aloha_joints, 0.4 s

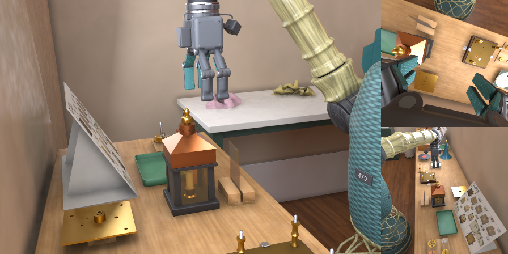R joints 152 15 53 95 -32 -79 53, 634 45 312, 0 0 -100, 0 100 0, 112. Torso joints 416. Camera 846 747 462, -24 -93 -28, -97 26 -4
[2.645, 0.258, 0.919, 1.657, -0.552, -1.387, 0.929, 1.00, 0.416]

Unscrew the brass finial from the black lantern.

[2.667, 0.257, 0.884, 1.667, -0.531, -1.373, 1.006, 0.64, 0.416]
